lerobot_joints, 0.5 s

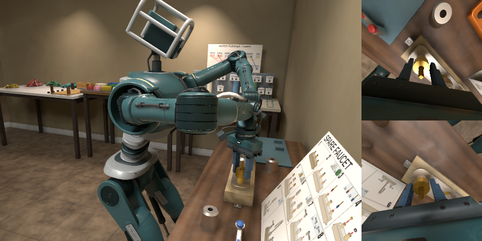R joints 102 40 -103 117 96 -81 -153, 389 -132 91, 0 0 -100, -75 66 0, 43. L joints 121 21 -124 112 111 -62 110, 391 70 92, 1 1 -100, 54 -84 0, 41. Torso joints 359. Base. Camera 410 -904 458, -28 92 -26, 95 30 3
{"right_j1.pos": 102.3, "right_j2.pos": 40.1, "right_j3.pos": -103.2, "right_j4.pos": 117.1, "right_j5.pos": 95.9, "right_j6.pos": -81.4, "right_j7.pos": -153.0, "right_grip.pos": 39, "left_j1.pos": 120.9, "left_j2.pos": 21.0, "left_j3.pos": -123.5, "left_j4.pos": 111.9, "left_j5.pos": 110.8, "left_j6.pos": -61.7, "left_j7.pos": 110.0, "left_grip.pos": 37, "t1.pos": 359.4, "forward.pos": 0.0, "left.pos": 0.0, "turn_left.pos": 0.0}

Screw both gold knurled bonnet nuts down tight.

{"right_j1.pos": 104.0, "right_j2.pos": 39.6, "right_j3.pos": -104.9, "right_j4.pos": 117.2, "right_j5.pos": 97.0, "right_j6.pos": -80.3, "right_j7.pos": -113.7, "right_grip.pos": 0, "left_j1.pos": 117.3, "left_j2.pos": 23.1, "left_j3.pos": -119.1, "left_j4.pos": 111.8, "left_j5.pos": 108.0, "left_j6.pos": -65.8, "left_j7.pos": 71.8, "left_grip.pos": 1, "t1.pos": 358.0, "forward.pos": -0.1, "left.pos": 0.1, "turn_left.pos": 0.0}
